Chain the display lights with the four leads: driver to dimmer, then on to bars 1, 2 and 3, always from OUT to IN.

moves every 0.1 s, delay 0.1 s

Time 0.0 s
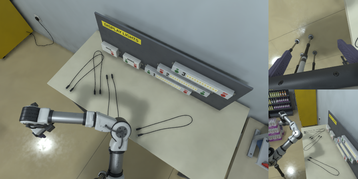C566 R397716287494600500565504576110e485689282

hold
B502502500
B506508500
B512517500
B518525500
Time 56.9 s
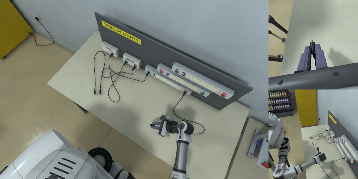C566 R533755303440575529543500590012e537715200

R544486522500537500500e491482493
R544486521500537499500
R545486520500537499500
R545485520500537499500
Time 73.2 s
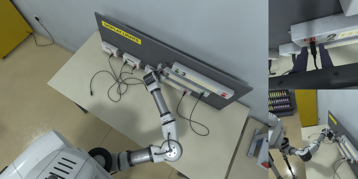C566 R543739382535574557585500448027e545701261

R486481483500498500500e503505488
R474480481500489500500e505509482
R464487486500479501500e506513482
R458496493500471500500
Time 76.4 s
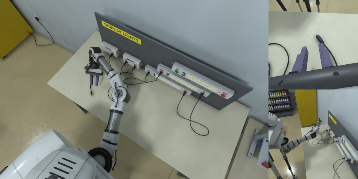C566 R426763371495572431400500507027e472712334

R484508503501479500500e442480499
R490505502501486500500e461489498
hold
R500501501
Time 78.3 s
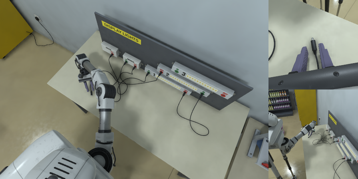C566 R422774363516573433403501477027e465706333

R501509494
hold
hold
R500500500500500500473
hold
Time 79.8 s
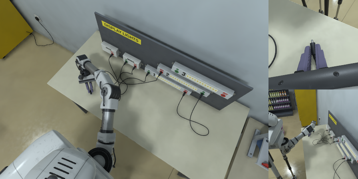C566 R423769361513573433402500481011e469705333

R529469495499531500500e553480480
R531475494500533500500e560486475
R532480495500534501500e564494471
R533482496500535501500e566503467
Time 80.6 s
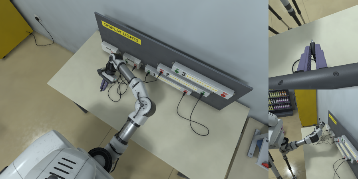C566 R450750358451573452431500572011e521701306

R537483499500537500500e544505446
R537483499500536500500e537501444
R538484499500536500500e530497442
R539484500500536500500e525498442
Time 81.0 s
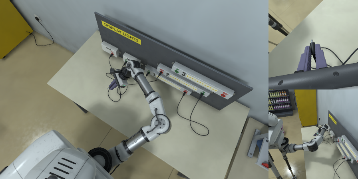C566 R465744358434573483475500597011e538702284

R540483500500536500500e519496442
R541483500500536500500e515499444
R542484500500536500500e510496445
R542484499500536500500e506497448
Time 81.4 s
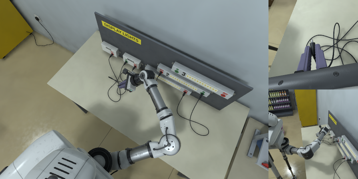C566 R482737359434573517525500597011e545701261

R543484499500536500500e503497451
R543484499500536500500e499496454
R544483499500536500500e497496459
R544484497500536500500e496498464
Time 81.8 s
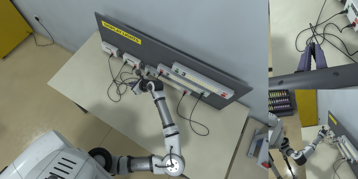C566 R499730359451573547569500572011e545699242

R545484497500536500500e496499469
R546484496500536500500e495497474
R546484496500536500500e495497480
R546484496500536500500e496497487
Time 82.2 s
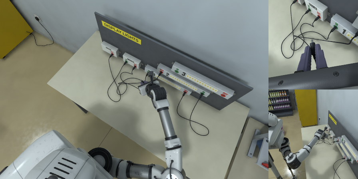C566 R518724358480573565595500530011e544698231

R546486497500535500500e499500495
R547486498500534500500e500499501
R546488499500532500500e501499508
R546489501500531500500e501496513
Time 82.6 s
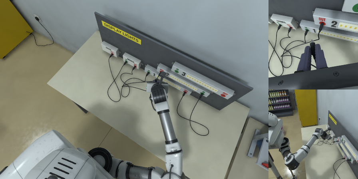C566 R537718357511573568599500483011e544698231

R547493506500528500500e503499520
R546496511499524500500e503498525
R538501514499517500500e502498525
R527503515500510499500
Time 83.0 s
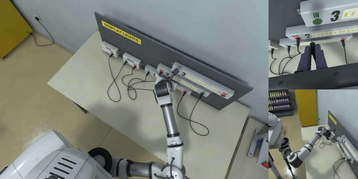C566 R554716361533573560588500452011e544698239

R515503510500505499500
hold
hold
hold
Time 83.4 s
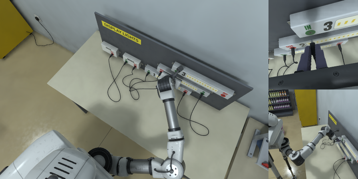C566 R558717364536573558585500448011e544697242

hold
R502500504
R505499508
R506499510
R505500508
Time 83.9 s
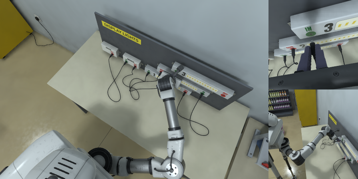C566 R559716366536573558585500448011e545697245

R505500507
R504500507
R504500507
R505500507
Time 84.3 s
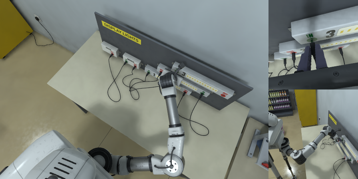C566 R561716369536573558585500448011e545697248

R506500510501500500500
R507501511
hold
hold
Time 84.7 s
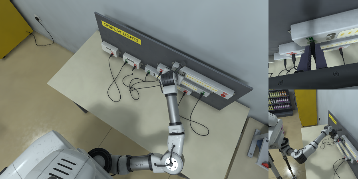C566 R562716370535574557585500448011e544697250

R504500507
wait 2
R502500504501499500516
R500500501
R500500500500500500500
hold
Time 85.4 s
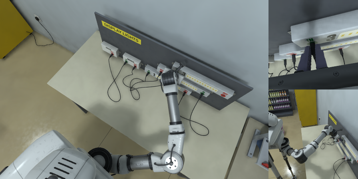C566 R562716370535575557585500448012e544697250

hold
hold
hold
hold
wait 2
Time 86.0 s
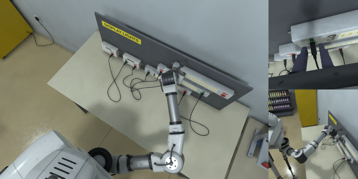C566 R562716370535575557585500448027e544697250

R495491492e503507496
R489481482501500500500e503507489
R482475472e500500479
R478475465
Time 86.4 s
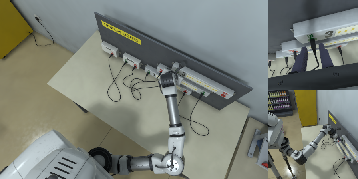C566 R558710364535574558585500448027e545699245

R474476459
R472478455
R470481453
R471484454
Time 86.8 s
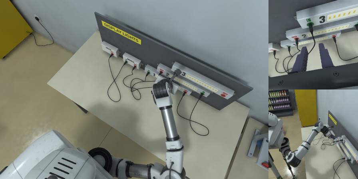C566 R548701346535574558585500448027e542695231

R475488462
R482492472
R490496485
hold
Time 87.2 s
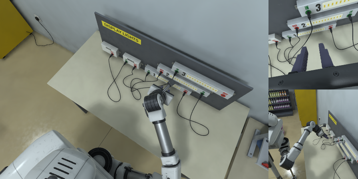C566 R540698334535574557585500448027e539694221

hold
hold
hold
hold
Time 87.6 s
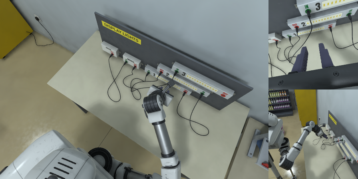C566 R540698334535574557585500448027e539694221

hold
hold
hold
hold
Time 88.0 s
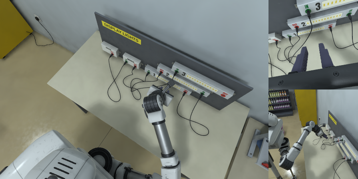C566 R540698334535574557585500448027e539694221

hold
hold
hold
hold
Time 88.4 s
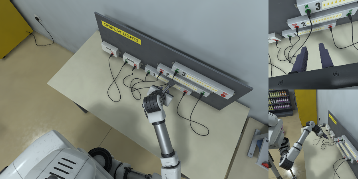C566 R540698334535574557585500448027e539694221

done
